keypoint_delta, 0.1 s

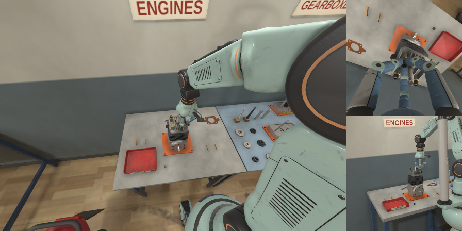R 61 475 356, 0 100 0, -100 0 -5, 7, tips 0 -11 146, 10 5 146, -10 5 146. Base. Head -8 50. Camera 744, 0 77 64, 100 0 0

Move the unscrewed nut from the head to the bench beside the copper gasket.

R500496500493500500507500500t500515493i482490488m519489487 B500500500
